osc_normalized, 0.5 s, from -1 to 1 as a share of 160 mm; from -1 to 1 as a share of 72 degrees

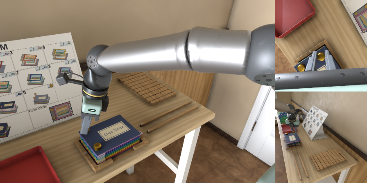R 534 475 80, 13 22 -97, 87 -49 0, 19. Camera 51 685 536, 65 -54 -53, -61 -79 6

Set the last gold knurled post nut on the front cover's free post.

[0.001, 0.012, -0.064, 0.000, 0.000, -0.006, 0.80]
